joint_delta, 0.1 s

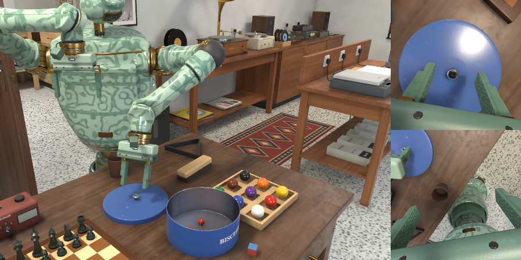R joints 132 13 -93 93 -98 113 -138, 445 -6 327, 0 0 -100, 0 -100 0, 110. L joints -58 146 48 109 90 -52 76, 548 161 80, 32 -12 -94, -31 -95 1, 59. Torso joints 240. Camera 1443 287 623, -92 5 -38, 5 100 2

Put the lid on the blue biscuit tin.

L479504491498457512523483
